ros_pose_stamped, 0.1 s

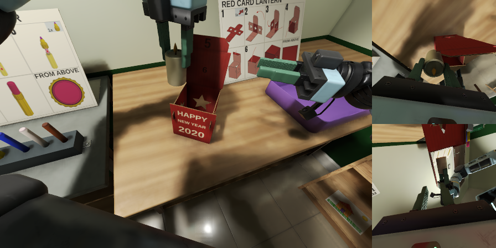R 558 -77 988, 9 100 1, -100 9 -1, 31. L 533 118 998, -1 0 -100, -40 -92 0, 47. Base. Head 14 51. Camera 235 19 1144, 61 16 -77, 25 -97 0
right_pose: {position: {x: 0.5581, y: -0.0773, z: 0.9877}, orientation: {x: -0.478, y: 0.517, z: 0.476, w: 0.527}}
right_gripper: {position: 0.0305}
left_pose: {position: {x: 0.5334, y: 0.1177, z: 0.9982}, orientation: {x: 0.979, y: -0.204, z: -0.003, w: 0.001}}
left_gripper: {position: 0.0467}
base: {forward: 0.0000, left: 0.0000, turn_left: 0.000}
head: {pan: 0.249, tilt: 0.884}

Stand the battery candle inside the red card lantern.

right_pose: {position: {x: 0.5580, y: -0.0773, z: 0.9878}, orientation: {x: -0.478, y: 0.517, z: 0.476, w: 0.527}}
left_pose: {position: {x: 0.5081, y: 0.0681, z: 0.9989}, orientation: {x: 0.997, y: -0.081, z: -0.002, w: 0.002}}
left_gripper: {position: 0.0368}
base: {forward: 0.0000, left: -0.0002, turn_left: 0.000}
